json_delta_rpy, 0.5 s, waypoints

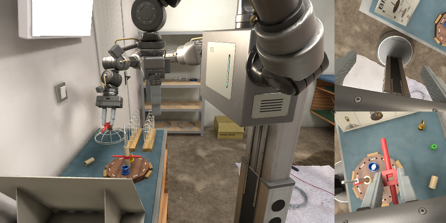R 541 -228 1083, 14 49 -86, 97 -26 1, 24. L 380 160 1285, 0 0 -100, 0 -100 0, 110. Base. Camera 441 682 1451, -17 -92 -34, -98 19 -1

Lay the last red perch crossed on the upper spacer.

{"right": {"position": {"x": -68.7, "y": 25.4, "z": 33.0}, "rotation": {"roll": 0.2, "pitch": 0.7, "yaw": 1.0}, "grip": 0.00}, "left": {"position": {"x": 0.0, "y": 0.2, "z": 0.2}}}
